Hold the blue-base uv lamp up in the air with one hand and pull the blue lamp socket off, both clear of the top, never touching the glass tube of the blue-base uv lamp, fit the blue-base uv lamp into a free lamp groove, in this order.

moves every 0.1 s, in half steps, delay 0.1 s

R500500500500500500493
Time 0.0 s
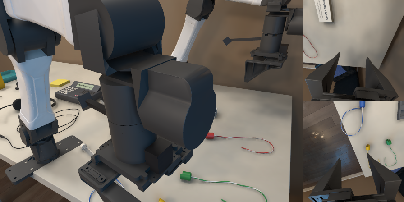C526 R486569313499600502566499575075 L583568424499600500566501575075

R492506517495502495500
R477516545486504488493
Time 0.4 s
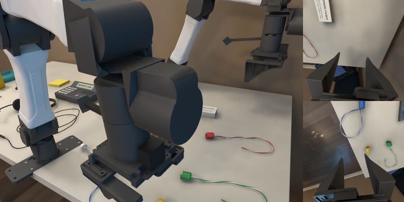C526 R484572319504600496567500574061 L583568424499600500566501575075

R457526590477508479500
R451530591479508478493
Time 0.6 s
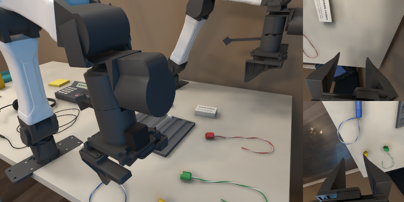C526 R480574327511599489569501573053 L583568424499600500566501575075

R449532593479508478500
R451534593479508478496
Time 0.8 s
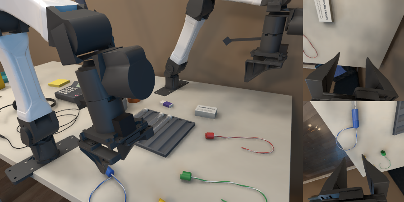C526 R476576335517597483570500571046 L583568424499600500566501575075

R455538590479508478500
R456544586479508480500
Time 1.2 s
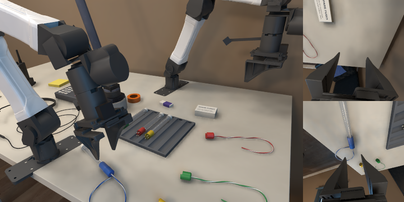C526 R469582349527592471573500568042 L583568424499600500566501575075

hold
hold
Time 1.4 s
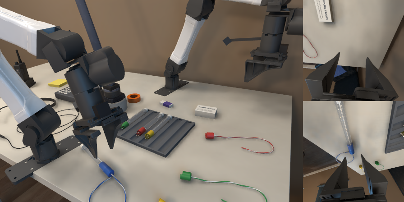C526 R469583351528591470574500568042 L583568424499600500566501575075

R496508500498502498497
R494524497496506497497
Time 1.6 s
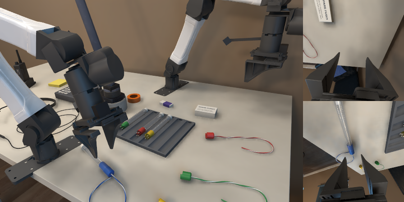C526 R469584351528591470574499567039 L583568424499600500566501575075

R493542495493510495500
R491552493496508499500
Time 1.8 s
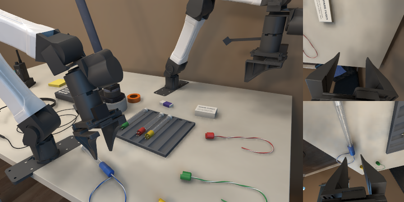C526 R468587351528590468575500566039 L583568424499600500566501575075

R491552495498504500497
R494544497498502502500
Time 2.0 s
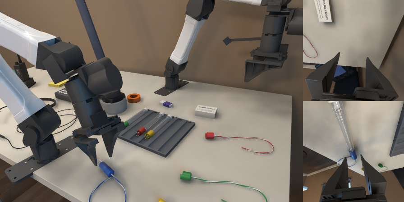C526 R467591350528590467576500565036 L583568424499600500566501575075

R496534499
R496524499
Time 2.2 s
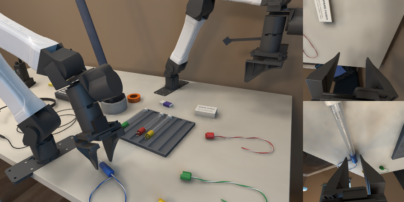C526 R467594350528590467576500565036 L583568424499600500566501575075

hold
R496508499
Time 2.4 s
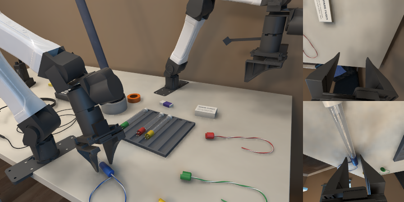C526 R467595350528590467576500565036 L583568424499600500566501575075

hold
R498504498
R502498498
R508492497500498500492
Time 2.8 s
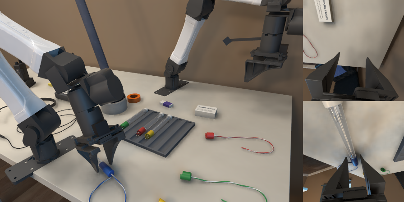C526 R467595350528590467576501565036 L583568424499600500566501575075

R510490497
hold
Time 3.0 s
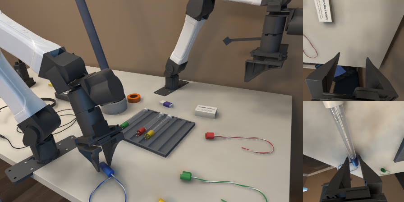C526 R467594350527590467576501565028 L583568424499600500566501575075

hold
hold
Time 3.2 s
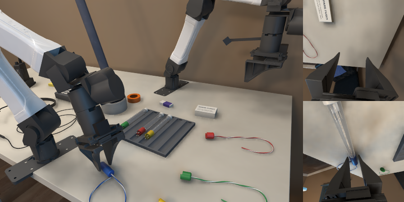C526 R468594350527590467576501565028 L583568424499600500566501575075

R506494499500500500484
hold
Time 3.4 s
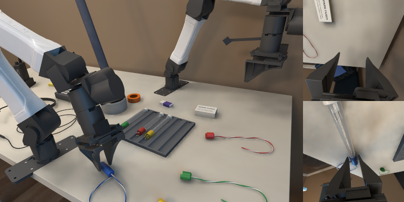C526 R468594350527590467576501565017 L583568424499600500566501575075

hold
hold
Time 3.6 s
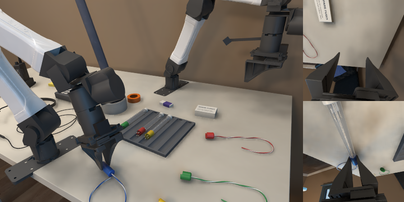C526 R468594350527590467576501565017 L583568424499600500566501575075

hold
R504494500500500498490
hold
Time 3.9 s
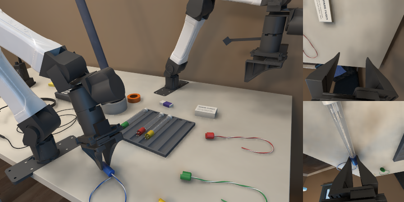C526 R468594350527590467576501565017 L583568424499600500566501575075

hold
R506480499500498498500 L491496493494506501500
R508454501499496494500 L473492479484516500500
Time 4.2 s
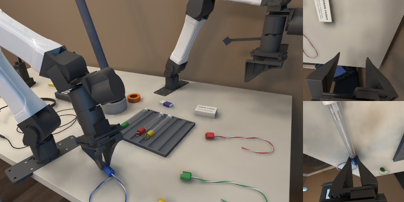C526 R468594350527590467576501565017 L583568424499600500566501575075

R515430504501488490500 L458486469474524501496
R523420505501478488500 L449480462470528500500
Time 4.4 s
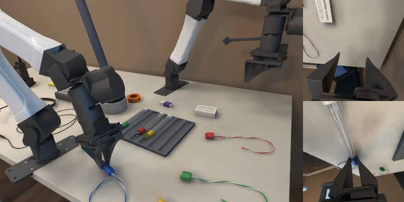C526 R468591350528590467575500566017 L581568422498600495569505572075

R527422509501468490500 L447478460468528500497
R528426511499462490500 L447480462468528500500
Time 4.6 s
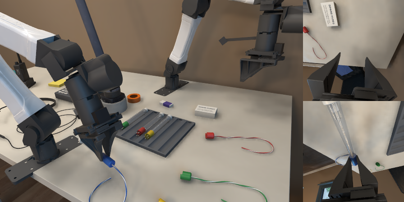C526 R469586351532589469572498569017 L578567420497599489573510567071

R530430512499458490500 L447482464470528500500
R534434512499454492500 L447482464470528502500
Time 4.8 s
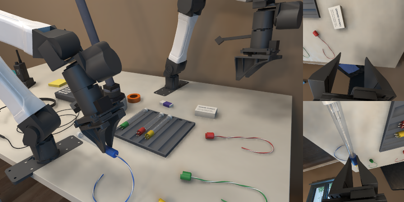C526 R472579352538589474562497579017 L573565416495597478580517558069

R540438515501452492500 L447482464470528502495
R546444516501454492500 L447482464470528502500
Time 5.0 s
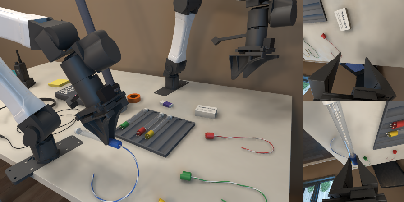C526 R475574353543588479550496586017 L569564413493595471584522550064

R550452516501454490500 L447482464468528500500
R552458514501454488500 L445482463468528500500
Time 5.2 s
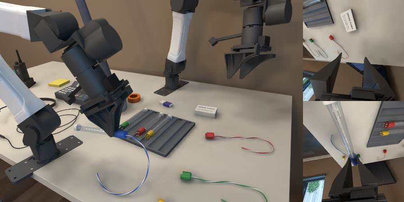C526 R479569354548587486538494592017 L564563410490592463587526541064

R551464518500454486500 L445482465468528500496
R551468518498454486500 L445482465470528502500
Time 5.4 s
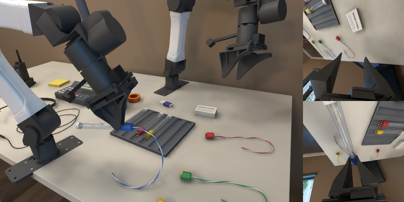C526 R482567355552585493525493597017 L560561407486589456590530532060

R551472518498454486500 L445482466470528502500
R551476520498454486500 L445482466470528502500
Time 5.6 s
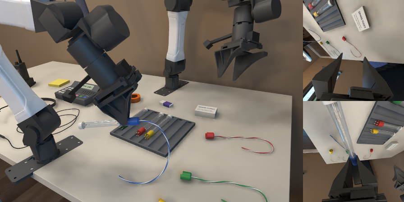C526 R486565357555584500512493599017 L556560404482585450592533522060

R553478524500454486500 L445484465468528502496
R554480526500454486500 L445484465468528500500
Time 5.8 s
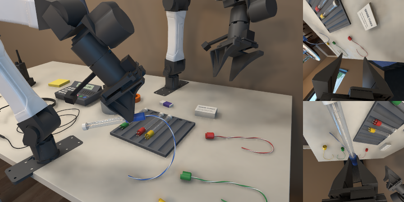C526 R488564358556583505502493600017 L552559402479581446593534515060

R556482525500452486500 L443484467468528500500
R556482525500452486500 L442482469470528500500
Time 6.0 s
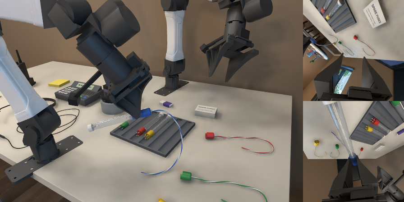C526 R493562361557581515485493599017 L547558398473575440593535502056

R553482524501452488500 L442480469470528502496
R549482524501454488500 L443480467468530502500
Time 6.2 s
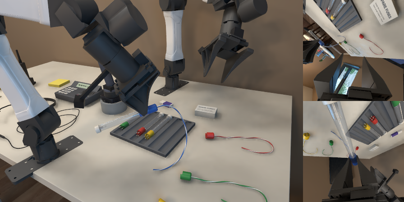C526 R497562363557579523471493595017 L542556395468570436593535492052

R547484524501454490500 L443482467468530502497
R546484527501454490500 L443482467468528502500
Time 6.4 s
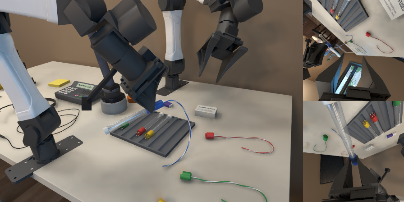C526 R500561364556578529461494592017 L539555393464565433592535484052

R546484527501452490500 L441480467470528502500
R548484526502452488500 L444480469470528500500
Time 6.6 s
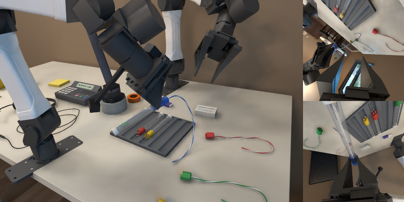C526 R505560366553576538447495584017 L534554389456557431590534471049

R548486528502452488500 L444482471470530500496
R548484528503454490500 L444486473470530502500
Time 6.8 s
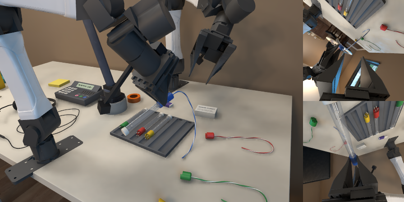C526 R507559368551575543438497578017 L530553387452553430588532464049

R539486523501462492500 L453490478474524503500
R526490515501476494500
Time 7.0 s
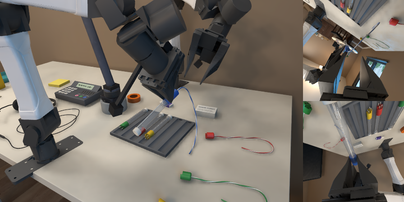C526 R512558370545573552426499567017 L525551384445545430583528452045

hold
L492500501498504500500
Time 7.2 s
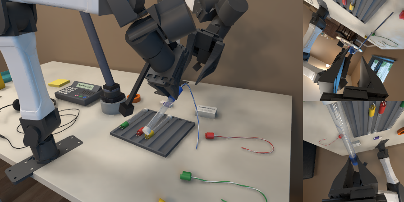C526 R514557371543572554422500562017 L523551383442542430582526448045

hold
hold
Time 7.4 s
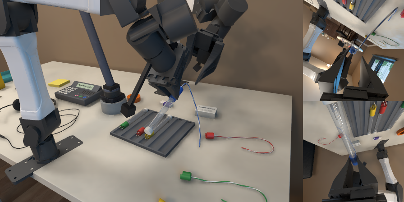C526 R514557371543572554422500562017 L523551383442542430582526448045

hold
R505492505 L492498499498502500497
R505478505 L486484482498502500497
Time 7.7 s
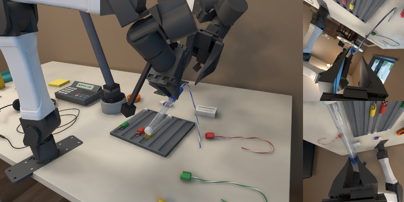C526 R514557371543572554422500562017 L523551383442542430582526448045

R505460507 L481468464498500500500
R505442507 L479450458498498500500
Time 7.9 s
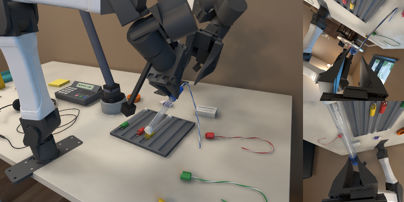C526 R514556371543572554422500562017 L521550382442542430581526448045

R503430508 L477442463
R503432506 L478446470500498502500
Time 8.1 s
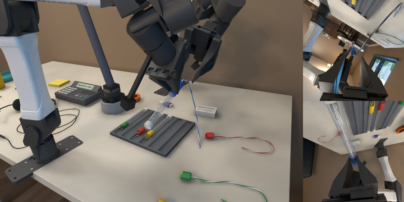C526 R514551371543572554421500562017 L520546378442541430581525448042

R503444506 L483454476502498502496
R503464506 L487472477500498500500
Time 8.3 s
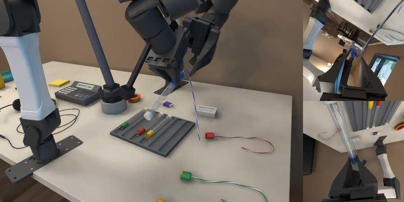C526 R514545371543572554421501562017 L518541376442540429581525448038

L489488479
L490500481500500500500
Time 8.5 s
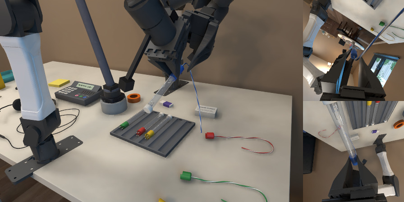C526 R514543371543572555421500562017 L517539375442540429582525448038

L494500481
L496498484
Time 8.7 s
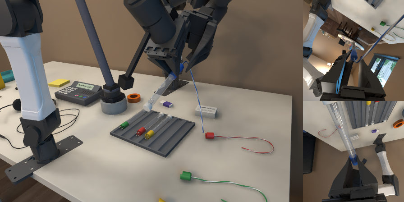C526 R514542371543572555421500562017 L516539374442541429581526448038

hold
hold
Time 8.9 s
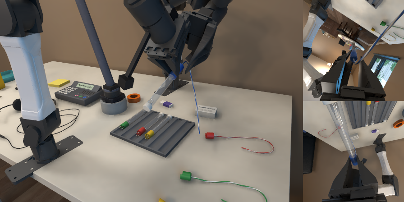C526 R514542371543572555421500562017 L516539373442541430581526448038

hold
hold
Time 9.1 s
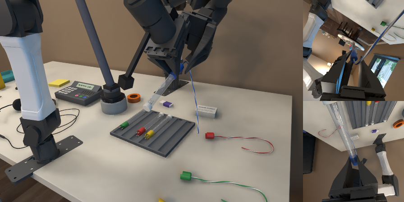C526 R514542371543572555421500562017 L516539373442541430581526448038

hold
hold
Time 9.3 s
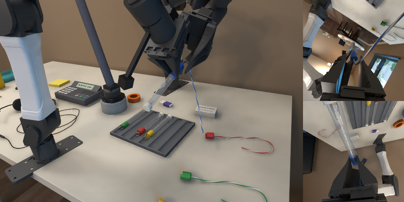C526 R514542371543572555421500562017 L516539373442541430581526448038

hold
hold
